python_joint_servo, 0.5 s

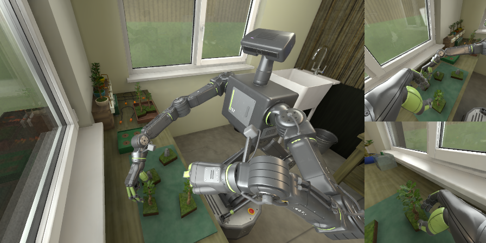R joints 72 -5 -75 33 103 -45 1, 612 147 68, -31 51 -80, 86 51 -1, 27, tips 15 26 125, 24 68 126, 6 68 125, -10 40 66, -21 39 59. L joints 57 64 -25 99 106 -86 11, 446 284 292, -20 -42 -88, -87 49 -3, 27, tips 15 -26 124, 24 -67 125, 6 -68 125, -10 -40 66, -21 -39 60. Torso joints 310. Base. Camera 624 546 707, -31 -76 -58, -93 36 3
right.servo_j([1.257, -0.081, -1.301, 0.571, 1.790, -0.779, 0.024])
right.gripper.move(0.027)
right.move_thumb(0.015, 0.026, 0.125)
right.move_index(0.024, 0.068, 0.126)
right.move_middle(0.006, 0.068, 0.125)
right.move_ring(-0.010, 0.040, 0.066)
right.move_little(-0.021, 0.039, 0.059)
left.servo_j([1.001, 1.121, -0.429, 1.722, 1.842, -1.510, 0.186])
left.gripper.move(0.027)
left.move_thumb(0.015, -0.026, 0.124)
left.move_index(0.024, -0.067, 0.125)
left.move_middle(0.006, -0.068, 0.125)
left.move_ring(-0.010, -0.040, 0.066)
left.move_little(-0.021, -0.039, 0.060)
torso.move(0.310)
base.move(0.000, 0.000, 0.000)

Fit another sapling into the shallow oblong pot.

right.servo_j([1.266, -0.100, -1.416, 0.582, 1.872, -0.712, 0.047])
right.gripper.move(0.026)
left.move_index(0.024, -0.068, 0.125)
left.move_ring(-0.010, -0.040, 0.065)
